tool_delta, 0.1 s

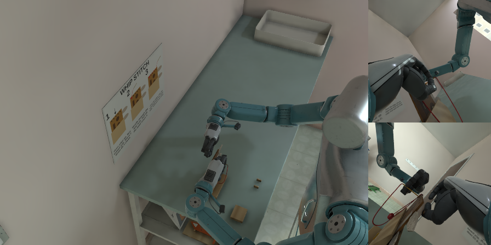R 81 1162 919, -25 70 -67, -26 -72 -65, 4, tips 17 33 106, 18 61 108, 7 43 74. L 146 1166 898, 42 49 76, -18 87 -46, 0, tips 19 -39 106, 19 -51 108, 7 -45 63. Base. Camera 1339, 0 72 69, 100 0 0

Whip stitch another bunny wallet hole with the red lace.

R502501504503506496499t500500500i500500500m500500500 L494500500500497498501t500494497i501505497m500500500 B500500500
